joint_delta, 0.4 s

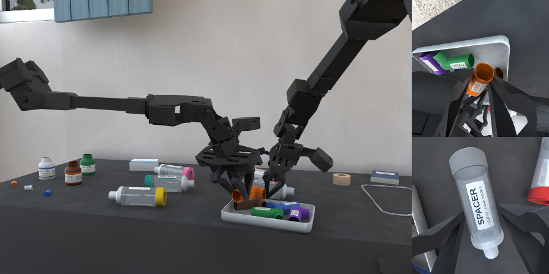R joints 30 26 103 11 31 115, 473 -211 824, 25 26 -94, 97 -10 23, 47. L joints 72 62 32 -16 62 43, 315 -159 853, 36 -32 -87, 57 82 -7, 22. Camera -369 -242 1060, 97 23 -12, 23 -97 1

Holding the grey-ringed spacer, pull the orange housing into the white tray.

R500500500500500498519 L500505502504487500490
